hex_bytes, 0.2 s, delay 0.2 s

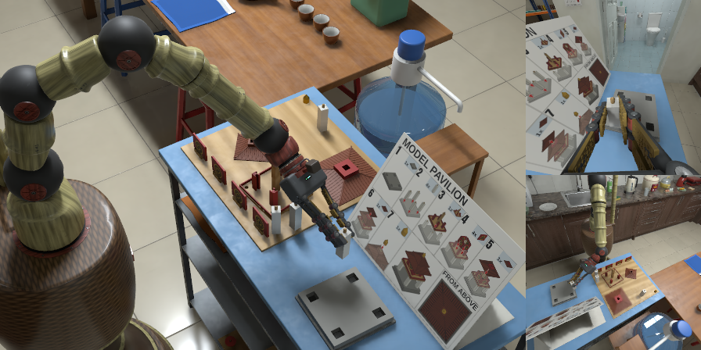R 167 1354 1069, 58 55 -60, -72 1 -69, 21. Camera 1507, -1 73 68, 100 1 0

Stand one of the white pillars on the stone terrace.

8AF99F99A75E7FE862EA4
